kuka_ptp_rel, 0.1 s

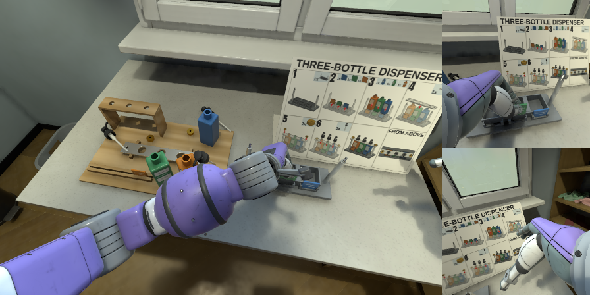R joints 70 112 -76 124 -149 18 -59, 411 -436 243, 44 45 -78, 71 -70 0, 96, tips 15 -12 123, 21 106 124, 4 106 125, -13 107 122. L joints 50 9 -64 105 3 -66 82, 422 -167 97, -1 -55 -83, -100 2 0, 0, tips 15 -38 124, 17 -52 126, 6 -45 63, -10 -43 56. Torso joints 458. Base. Head 3 54. Camera 147 4 574, 58 3 -81, 5 -100 0

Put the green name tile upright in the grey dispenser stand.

L: PTP_REL {A1 -0.53, A2 -0.01, A3 0.00, A4 0.11, A5 -1.00, A6 0.21, A7 0.51}
